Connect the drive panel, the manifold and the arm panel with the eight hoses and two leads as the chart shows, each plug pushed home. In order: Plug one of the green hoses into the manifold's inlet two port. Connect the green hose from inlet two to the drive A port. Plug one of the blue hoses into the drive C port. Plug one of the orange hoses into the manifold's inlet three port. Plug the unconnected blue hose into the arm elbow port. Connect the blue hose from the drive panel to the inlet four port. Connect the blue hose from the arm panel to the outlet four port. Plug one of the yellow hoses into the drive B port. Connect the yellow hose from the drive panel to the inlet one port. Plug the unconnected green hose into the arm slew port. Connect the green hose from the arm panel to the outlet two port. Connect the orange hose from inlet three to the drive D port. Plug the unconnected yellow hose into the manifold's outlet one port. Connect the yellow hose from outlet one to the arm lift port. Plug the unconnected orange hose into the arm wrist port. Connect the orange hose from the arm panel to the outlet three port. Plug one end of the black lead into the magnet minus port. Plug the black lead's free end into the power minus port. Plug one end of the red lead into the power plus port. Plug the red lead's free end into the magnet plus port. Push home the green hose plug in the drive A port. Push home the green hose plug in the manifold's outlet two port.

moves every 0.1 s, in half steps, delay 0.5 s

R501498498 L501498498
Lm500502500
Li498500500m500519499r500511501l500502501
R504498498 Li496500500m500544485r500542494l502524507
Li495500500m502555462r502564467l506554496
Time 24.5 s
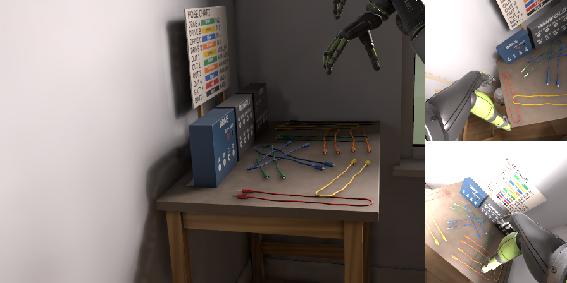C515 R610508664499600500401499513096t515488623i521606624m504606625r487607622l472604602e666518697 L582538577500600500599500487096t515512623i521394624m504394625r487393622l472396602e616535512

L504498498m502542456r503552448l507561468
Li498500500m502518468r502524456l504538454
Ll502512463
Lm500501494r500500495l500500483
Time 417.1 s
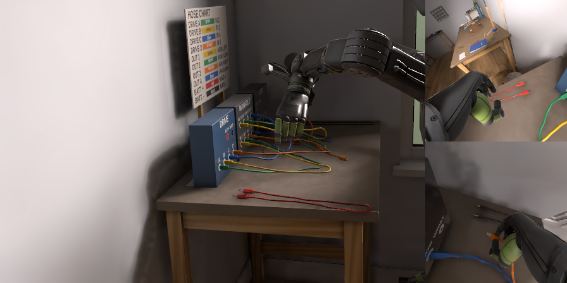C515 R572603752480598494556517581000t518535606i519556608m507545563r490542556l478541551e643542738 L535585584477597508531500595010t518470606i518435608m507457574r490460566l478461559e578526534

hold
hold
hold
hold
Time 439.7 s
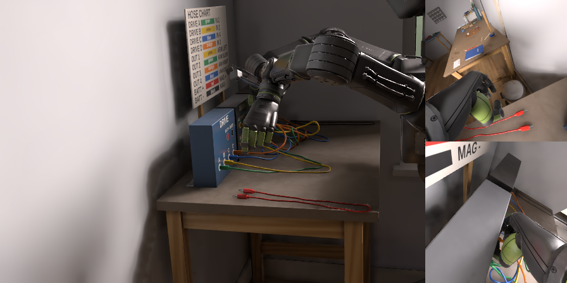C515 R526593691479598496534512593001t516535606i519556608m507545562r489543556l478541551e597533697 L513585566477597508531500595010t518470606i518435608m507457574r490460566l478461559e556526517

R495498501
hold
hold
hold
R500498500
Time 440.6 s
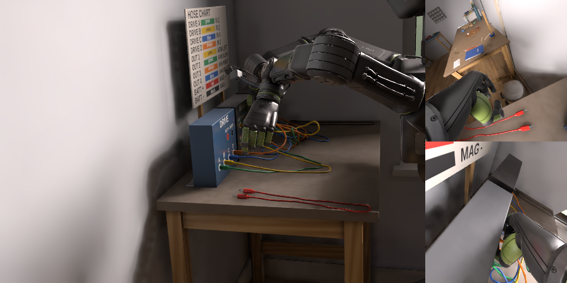C515 R526593691479598495534512593001t516535606i519556608m507545562r489543556l478541551e596533697 L513585566477597508531500595010t518470606i518435608m507457574r490460566l478461559e556526516

R503498499t502509496i502488492
R501498498501502503500t501503499i501496498
Rt500499500i500501500
R502498501t500496501i500503500
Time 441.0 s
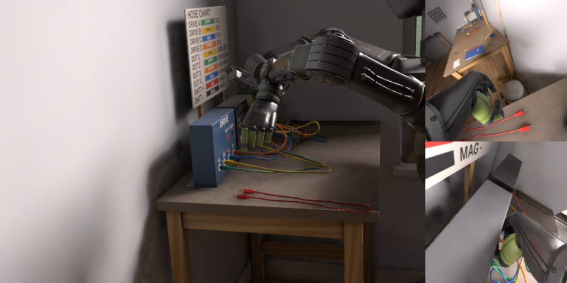C515 R526593690479598495534512593001t518535606i519556608m507545562r489543556l478541551e597533697 L512586566477597508531500595010t518470606i518435608m507457574r490460566l478461559e556526516

R502496501t500495501i499505499
R502494501499498497500t500494500i499507499m500499505r500498504l500499504
R504488500t500498500m500498507r500499503l500499503
R510482499t500501499i499503500m500499508r500498507l501498506
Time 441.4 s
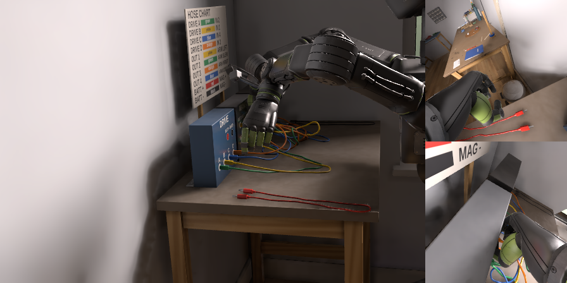C515 R526593690477597496534512593002t518534606i519556608m507545562r489543556l478541551e597533697 L512586566477597508531500595010t518470606i518435608m507457574r490460566l478461559e556526516

R526474495503500499500m500500506r500499504l501500503
R545470487506498501500t500501500m500500505r500500504l500500503
R559470479508496502500r500500502l500500502e534466513
R565476476511496502500r500500502
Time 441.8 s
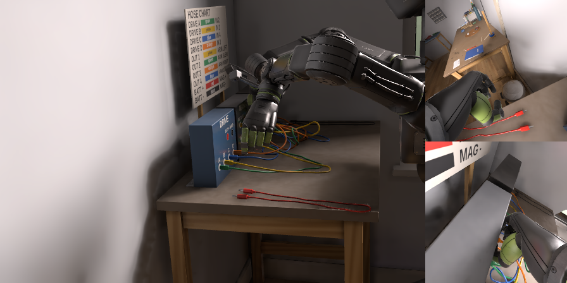C515 R526592690479598495534512593010t518528607i518563607m507544565r490542558l478541553e597532697 L512586566477597508531500595010t518470606i518435608m507457574r490460566l478461559e556526516

R552482482r500500502
R531488491503500499500r500500502l501500501
R514494496
R505498499500500500500r500499501
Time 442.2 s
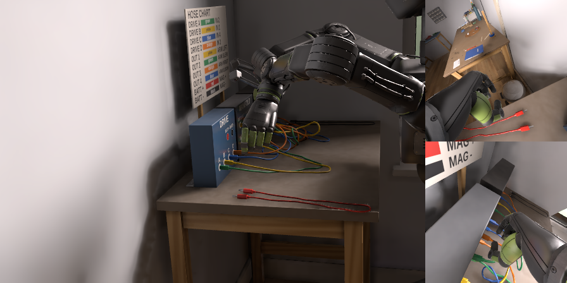C515 R533587688478598498532509594009t518530606i518565607m507543573r490541563l478540557e601529699 L512586566477597508531500595010t518470606i518435608m507457574r490460566l478461559e556526516

Rl500500501
hold
hold
R510498515t499497500i499503501
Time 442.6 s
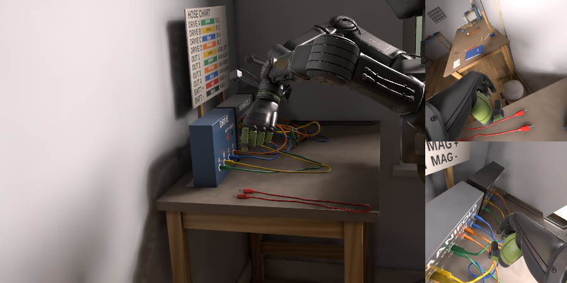C515 R542584685477597503531505595009t518530607i518565607m507543574r490541565l478539559e606524701 L512585566477597508531500595010t518470606i518435608m507457574r490460566l478461559e556526516

R519498535
R532498563501500498500i500502500
R544498586
R551500598501500498500
R553500603e577514550
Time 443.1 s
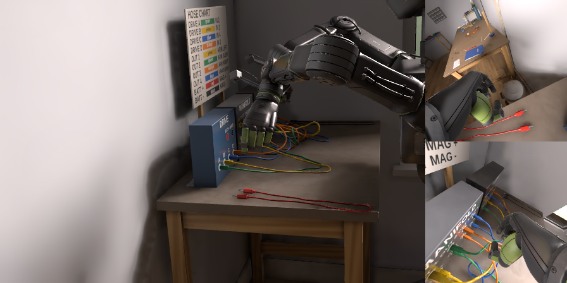C515 R542584685477597502531505595009t518530607i518565607m507543574r490540566l478539560e607524701 L512586566477597508531500595010t518470606i518435608m507457574r490460566l478461559e556526516

R555498604501500498500
R555496604504500498500
R555498604
R555500604502500497500
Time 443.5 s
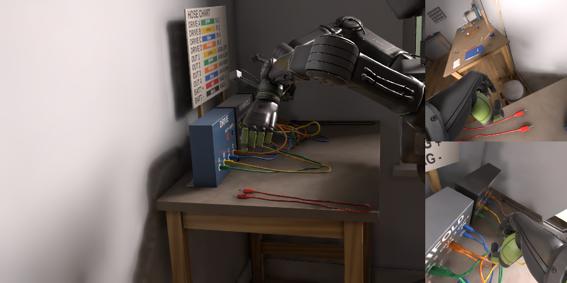C515 R548584698478598503531504595013t517527607i517567608m507543574r490540566l478539560e616525709 L512586566477597508531500595010t518470606i518435608m507457574r490460566l478461559e556526516

R555500604
R553498603
R554500601504502498500
R551504598
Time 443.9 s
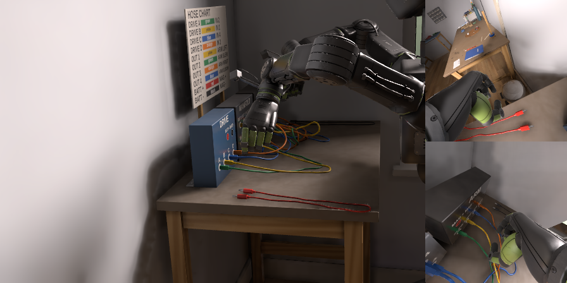C515 R560584721479598504531503595013t517527607i517567608m507543574r490540566l478539560e633530720 L512585566477597508531500595010t518470606i518435608m507457574r490460566l478461559e556526516

R543516581e540544512
R535530563503500499500e529546510
R523548544e519536507
R516562528e513534505
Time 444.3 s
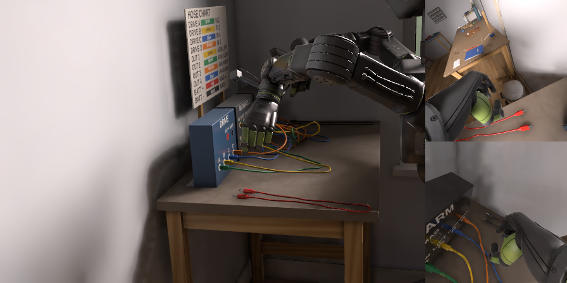C515 R571585744480598504531502595013t517527607i517567608m507543574r490540566l478539560e649538726 L512585566477597508531500595010t518470606i518435608m507457574r490460566l478461559e556526516

R512566519
R511560516
R509544512
R508528507
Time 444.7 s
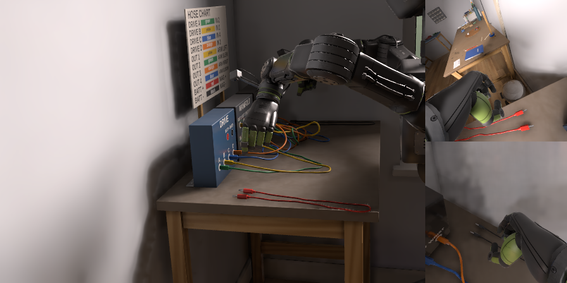C515 R580589763482598505531501595013t517527607i517567608m507543574r490540566l478539560e657547729 L512585566477597508531500595010t518470606i518435608m507457574r490460566l478461559e556526516

R504512500
hold
hold
hold
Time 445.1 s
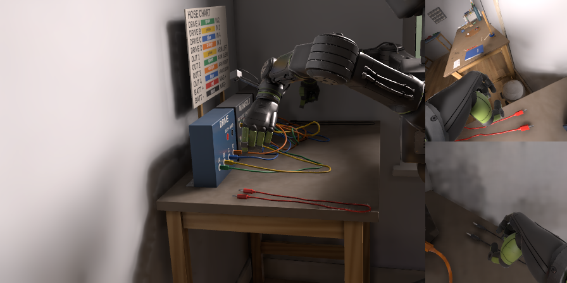C515 R583603768482598505531500595013t517527607i517567608m507543574r490540566l478539560e660553730 L512585566477597508531500595010t518470606i518435608m507457574r490460566l478461559e556526516

hold
hold
hold
R499496497
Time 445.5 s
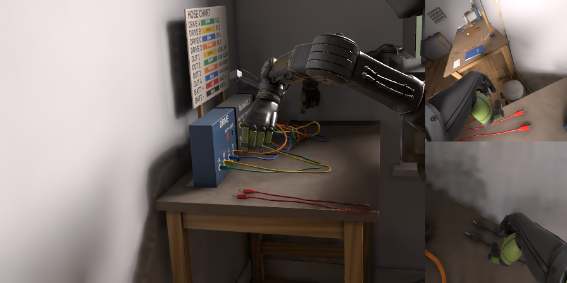C515 R584607770482598506531500595013t517527607i517567608m507543574r490540566l478539560e660554730 L512585566477597508531500595010t518470606i518435608m507457574r490460566l478461559e556526516

hold
R500496496
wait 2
R490504501
R479512504501500498500
R468522507
R460528509
R463530508
R471528506502502501500
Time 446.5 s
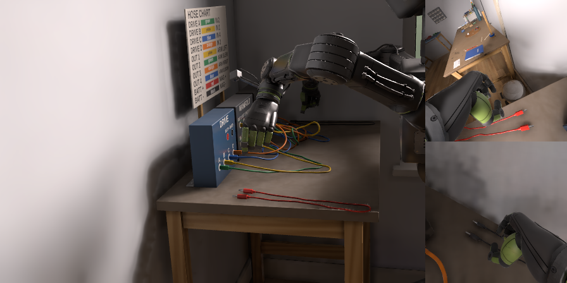C515 R584607769482598506531500595013t517527607i517567608m507543574r490540566l478539560e660554730 L512585566477597508531500595010t518470606i518435608m507457574r490460566l478461559e556526517

R485524503
R498520499
R501516498
R501512498
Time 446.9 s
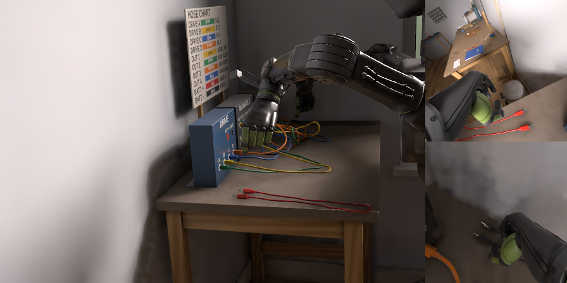C515 R577612771483598506531500595013t517527607i517567608m507543574r490540566l478539560e652553730 L512585566477597508531500595010t518470606i518435608m507457574r490460566l478461559e556526517

hold
R503504499
hold
hold
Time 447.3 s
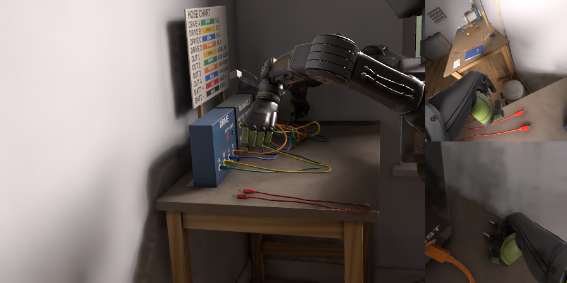C515 R573618772482598506532500595013t517527607i517567608m507543574r490540566l478539560e646553729 L512585566477597508531500595010t518470606i518435608m507457574r490460566l478461559e556526516

hold
hold
Rt500504500i500497500
Rt500505500i500495500
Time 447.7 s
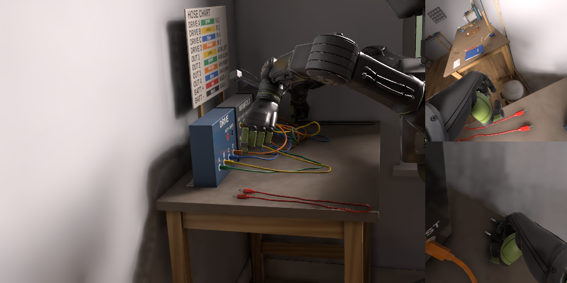C515 R573620772482598507532499595013t517527607i518567607m507543574r490540566l478539560e646554729 L512585566477597508531500595010t518470606i518435608m507457574r490460566l478461559e556526516

hold
Ri501495500
Ri500495500
Rt500501500
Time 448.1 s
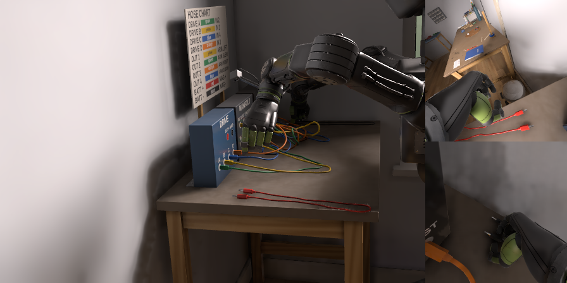C515 R573620772482598507532499595013t517527607i518567607m507543574r490540566l478539560e646554729 L512585566477597508531500595010t518470606i518435608m507457574r490460566l478461559e556526516

Rt500502500i500495500
Rt501504500i501495500
Rt500500499i500499499
Rt501506496i501494496m500500498r500500498l501500498
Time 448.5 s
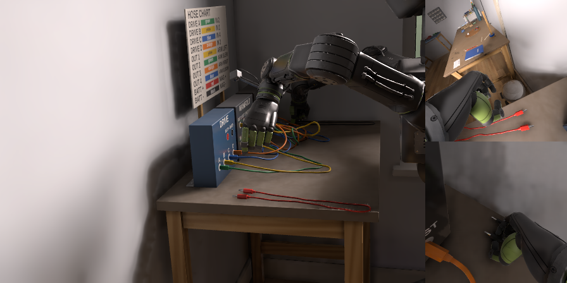C515 R573620772482598507532499595006t517532607i518562608m507543574r490540566l478539560e646554729 L512585566477597508531500595010t518470606i518435608m507457574r490460566l478461559e556526516

Rt501512493i502489493m500500497r500500497
Rt502515492i503487492m500500497l501500497
Rm500500497r500500497
Rt502514493i503486492m500500497r500500497l501500498
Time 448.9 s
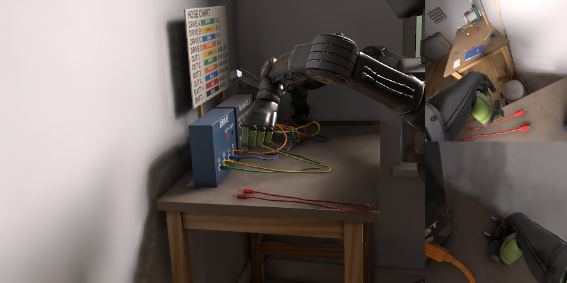C515 R573620772482598507532499595002t517533607i518557608m507543574r490540566l478539560e646554729 L512585566477597508531500595010t518470606i518435608m507457574r490460566l478461559e556526516

Rm500500497l500500498
R501494498m500500497r500500497l500500498
hold
Ri503486491m500500497r500501497l500501498
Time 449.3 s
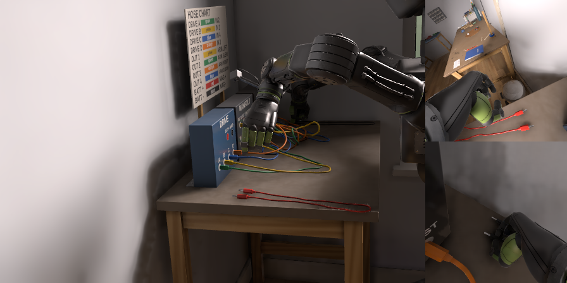C515 R573620772482598507532499595000t517535605i519557607m507543571r490540564l479540558e646554729 L512585566477597508531500595010t518470606i518435608m507457574r490460566l478461559e556526516

hold
Rm500500497r500501498l500501498
hold
hold
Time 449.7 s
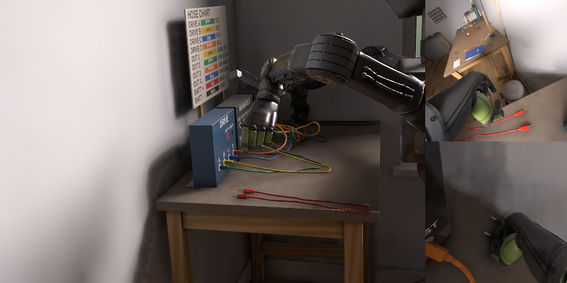C515 R573620772482598507532499595000t518535606i519556608m507544568r490540561l479540555e646554729 L512585566477597508531500595010t518470606i518435608m507457574r490460566l478461559e556526516

R501494498m500501499r500501499l500501499
R502488497
R500474496
R498458492r500501499
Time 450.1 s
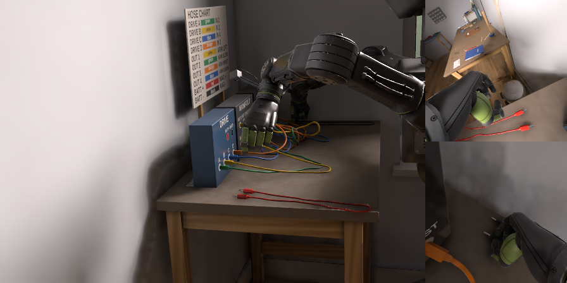C515 R573620772482598507532499595000t518535606i519556608m507544564r490541558l478541552e646554729 L512585566477597508531500595010t518470606i518435608m507457574r490460566l478461559e556526516

R492442482498498499500
R491432469
R484432453498500499500
R477440437497500498500
R470452422495498497500
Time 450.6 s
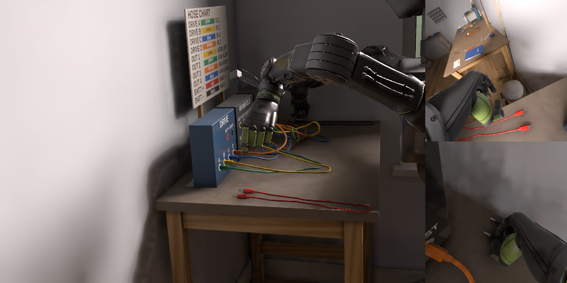C515 R573618772482598507532499595000t518535606i519556608m507545563r490542557l478542551e647553729 L512585566477597508531500595010t518470606i518435608m507457574r490460566l478461559e556526516

R468462409496496495500
R465468402496496495500e461470487
R464472404495498497500
R468476416495498497500
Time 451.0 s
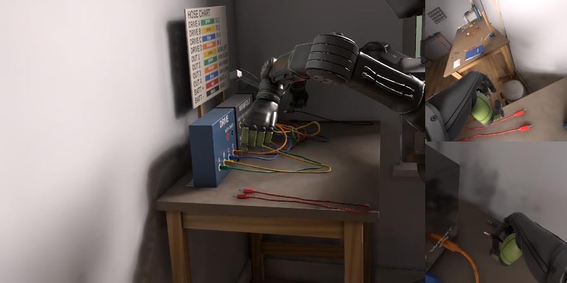C515 R571605766483598505531500595000t518535606i519556608m507545563r490542556l478542551e647550729 L512585566477597508531500595010t518470606i518435608m507457574r490460566l478461559e556526516

R473480435495498497500
R483488462
R489494484
R496496495
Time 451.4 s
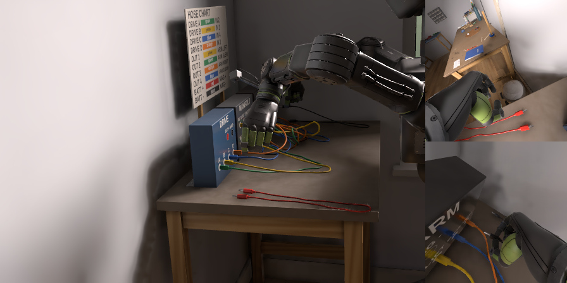C515 R564596747485599502529502596000t518535606i519556608m507545563r490542556l478542551e640544727 L512586566477597508531500595010t518470606i518435608m507457574r490460566l478461559e556526516

hold
Rt501514493i503485490r499501499
hold
hold
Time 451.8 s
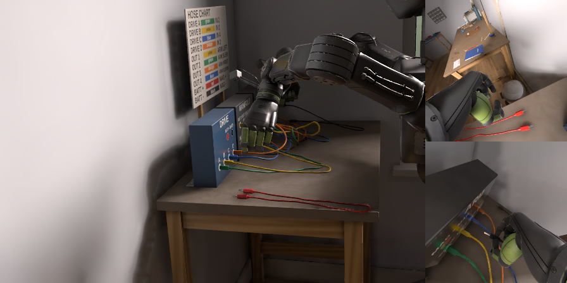C515 R558593733487599499528504596000t518535606i519556608m507545563r490542556l478542551e632541724 L512586566477597508531500595010t518470606i518435608m507457574r490460566l478461559e556526516

hold
hold
R503498499
hold
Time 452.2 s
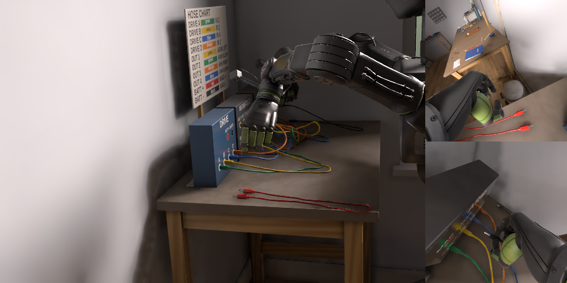C515 R557592733487599499528505596000t518535606i519556608m507545563r490543556l478542551e631541724 L512585566477597508531500595010t518470606i518435608m507457574r490460566l478461559e556526516

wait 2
R486500504501506503500
R469500509501512503500
R459500511501512503500
R460498509501508503500
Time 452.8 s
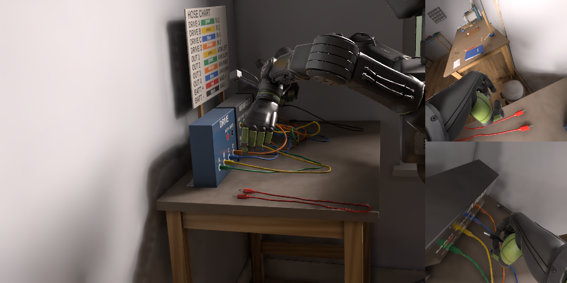C515 R557593733487599499528505596000t517535606i519556608m507545563r489543556l478542551e631541724 L512585566477597508531500595010t518470606i518435608m507457574r490460566l478461559e556526516

R470498508502504501500
R477496507502502501500
R485496505
R489498503
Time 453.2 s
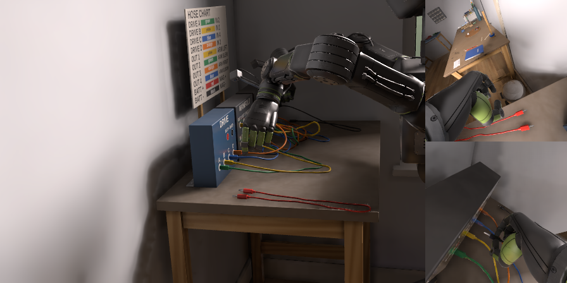C515 R553593734486599500533505594000t517535606i519556608m507545563r489543556l478542551e628541722 L512585566477597508531500595010t518470606i518435608m507457574r490460566l478461559e556526516

R492498502
R495498501
R497498501
hold
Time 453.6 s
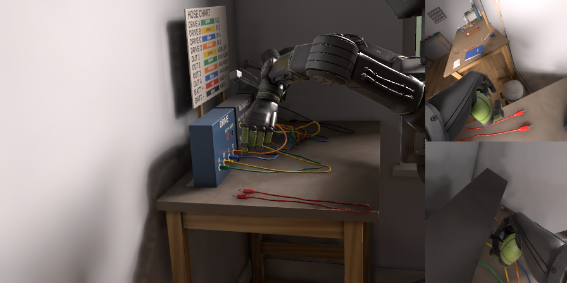C515 R546593736485599500536505593000t517535606i519556608m507545563r489543556l478542551e620541719 L512586566477597508531500595010t518470606i518435608m507457574r490460566l478461559e556526516

hold
R496496500
R493496500t502513494i503485489
R491496499
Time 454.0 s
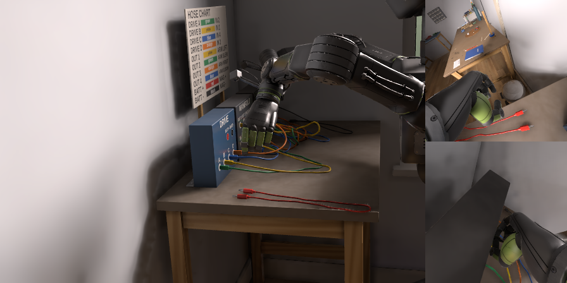C515 R544593737485599500536505593000t517535606i519556608m507545563r489543556l478542551e619541718 L512585566477597508531500595010t518470606i518435608m507457574r490460566l478461559e556526516

R490498501
R490498501
R490496501
R488496500
R487498502
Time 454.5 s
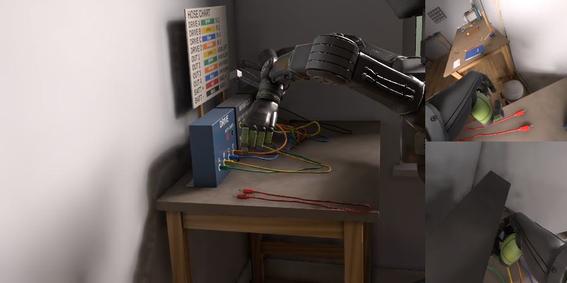C515 R544593737485599501536505593000t517535606i519556608m507545563r489543556l478542551e618541718 L512585566477597508531500595010t518470606i518435608m507457574r490460566l478461559e556526516

hold
hold
hold
hold
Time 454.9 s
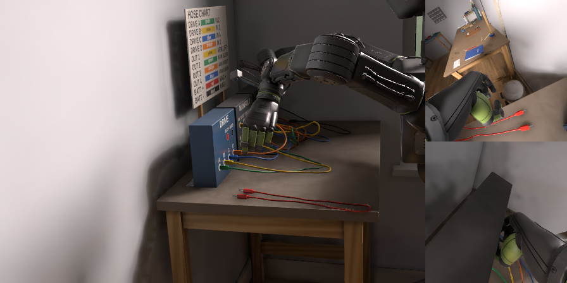C515 R542593738485599501537505593000t516535606i519556608m507545563r489543556l478542551e616541717 L513585566477597508531500595010t518470606i518435608m507457574r490460566l478461559e556526517

R496496500
R494496499
hold
hold
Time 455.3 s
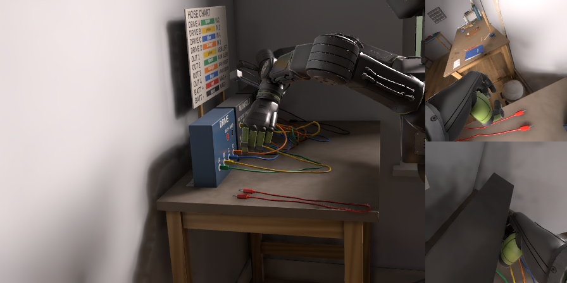C515 R541593738485599501537505593000t515535606i519556608m507545563r489543556l478542551e615541717 L512585566477597508531500595010t518470606i518435608m507457574r490460566l478461559e556526517

hold
R499496497t505513495
R505496496
R506496494
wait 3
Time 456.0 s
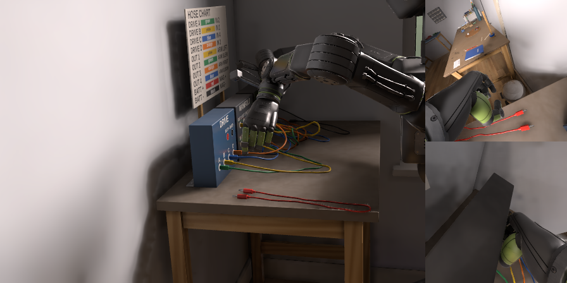C515 R541593738485599501537505593000t515535606i519556608m507545563r489543556l478542551e615541717 L513585566477597508531500595010t518470606i518435608m507457574r490460566l478461559e556526516

R502496497502500501500t501507497i501492495
R501496498501500503500t499500500i500499500
R501496498501500503500t500498500i500502500
Rt500495502i500504500
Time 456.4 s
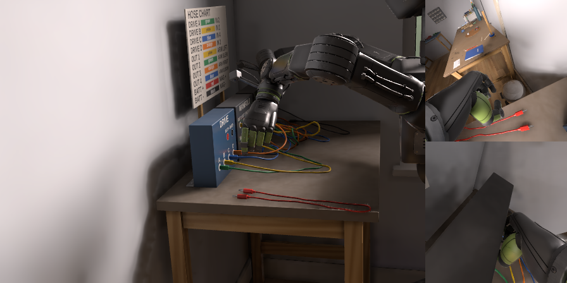C515 R541593738485599501536505593000t517535606i519556608m507545563r489543556l478542551e616541717 L512586566477597508531500595010t518470606i518435608m507457574r490460566l478461559e556526516

R501496498501500498500t501494501i500507499m500499503r500499502l500500501
R501494498499500497500i499506499m500499506r501496503l501498505
R504488498t501499499i499503500m499500507r500499505l500499503
R508480498m499500506r500499504l501498505
R526474492501498503500m500500505r500501505l501499504
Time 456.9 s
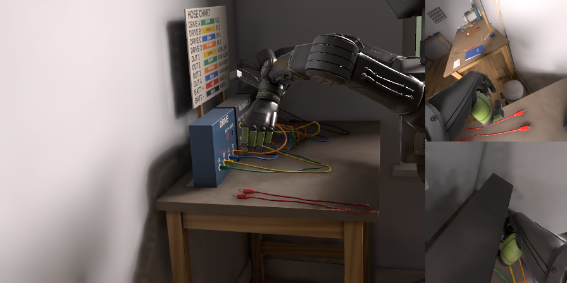C515 R541593738483599501536505593002t516534607i519558609m507545563r489543556l478542551e617541718 L512585566477597508531500595010t518470606i518435608m507457574r490460566l478461559e556526516

R544470484501496505500m500500502e549484520
R562472481502494508500m500500502r500501503e568486526
R567476477504494509500m500500502r500500502l500500501
R552482482503496506500l500500501
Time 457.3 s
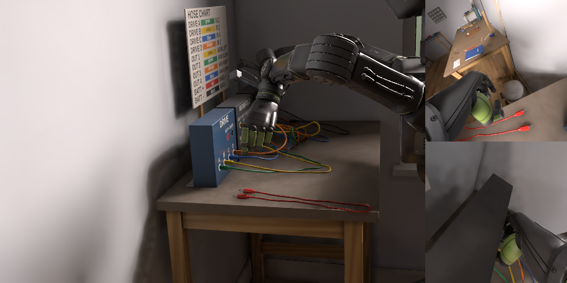C515 R541592737485599501536505593011t517528607i518564608m507544568r490540559l478540555e616541717 L512586566477597508531500595010t518470606i518435608m507457574r490460566l478461559e556526516

R529488490501496503500
R512494495r500499501
hold
hold
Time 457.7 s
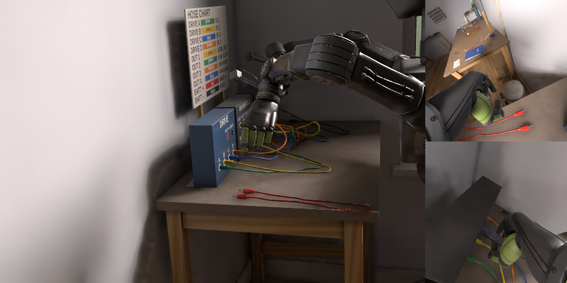C515 R550586735481598502533505594009t518529607i518564608m506544572r490541564l479539558e626538721 L512585566477597508531500595010t518470606i518435608m507457574r490460566l478461559e556526516

hold
hold
R511498513500502500500t500497500i500503500 L517498494
R523498532502506501500 L536498486
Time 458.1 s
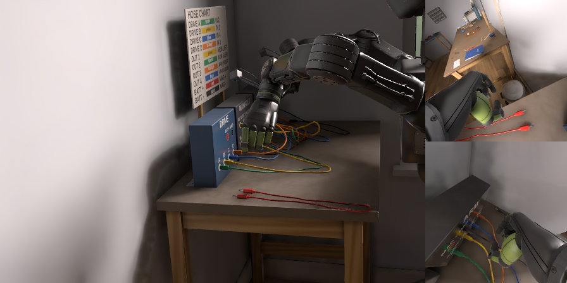C515 R557584733477597502530505595009t518530607i518564608m506543574r490541565l479539559e635538724 L512585566477597508531500595010t518470606i518435608m507457574r490460566l478461559e556526516

R538498557502508501500 L557498478
R552500577503510499500 L571498474
R560500591504512500500 L563496479
R561500597504514500500 L544498484
R561502597504514500500 L521498492
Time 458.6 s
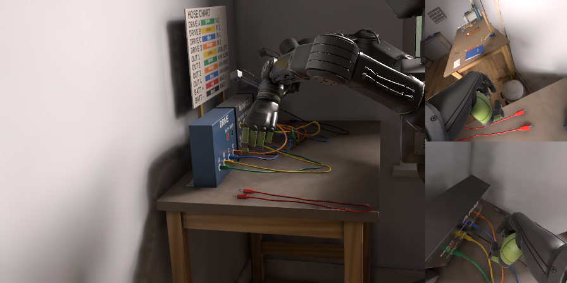C515 R558584734478597502531505595010t518529607i518565608m506543574r490540566l479539559e635538724 L514586566477597508531500595010t518470606i518435608m507457574r490460566l478461559e556526516

R559506593504512500500
R551518579503510499500e533514503 L501500498
R541532561503508499500
R528548542503506499500
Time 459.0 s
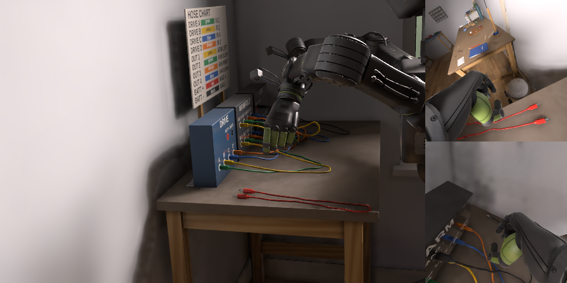C515 R568584750477597506538503592014t518527607i518567608m506543574r490540566l479539559e645543727 L527585561476597508531500595010t518470606i518435608m507457574r490460566l478461559e559526509

R520562526503504499500
R515566518503504499500
R512560514
R510546511502502501500
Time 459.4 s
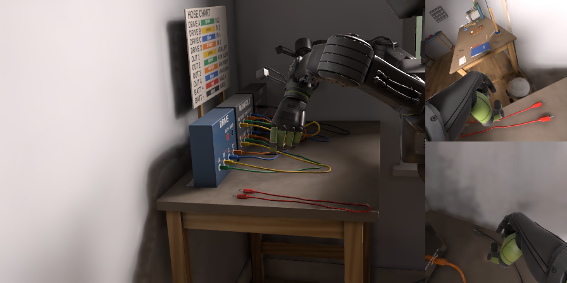C515 R580587770478597509546502589014t518527607i518567608m506543574r490540566l479539559e654547729 L529585560477597508531500595010t518470606i518435608m507457574r490460566l478461559e560526508

R506528506
R503510502
hold
hold
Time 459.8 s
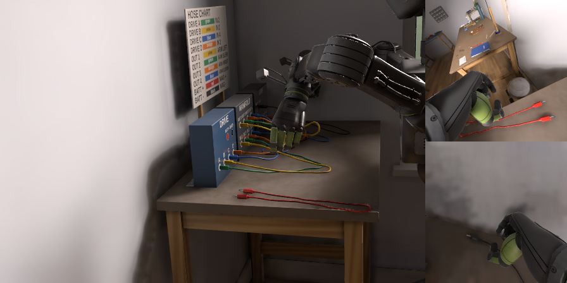C515 R585600778479597511549500587014t518527607i518567608m506543574r490540566l479539559e656552730 L529585560477597508531500595010t518470606i518435608m507457574r490460566l478461559e560526508

R499498497
hold
hold
hold
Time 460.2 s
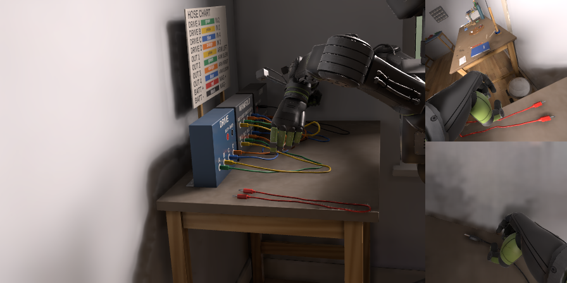C515 R586607780479597512550500587014t518527607i518567608m506543574r490540566l479539559e657554730 L529585560477597508531500595010t518470606i518435608m507457574r490460566l478461559e560526508

hold
hold
R499494497
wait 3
R492504502500498500500
R482514508500496500500
